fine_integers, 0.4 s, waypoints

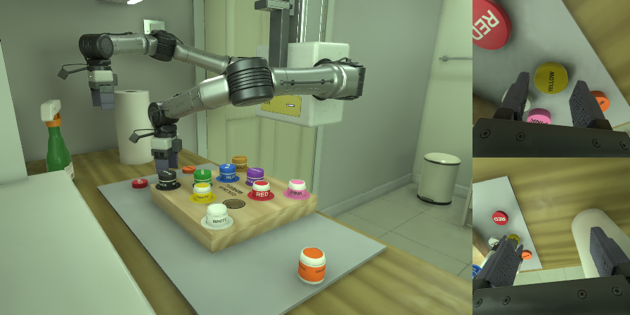R 642 -223 238, 0 0 -100, 1 -100 0, 94. L 509 -56 47, 0 0 -100, -77 -63 0, 55. Base. Camera 878 828 366, -56 -78 -29, -81 58 1
64197,-22348,23809,31385,181,11,9351,50931,-5610,4688,-28378,13423,20,5510,0,0,0

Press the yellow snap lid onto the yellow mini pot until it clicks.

64179,-22353,23821,31385,179,11,9351,50927,-5574,2288,-28376,13432,19,5510,-5,2,0
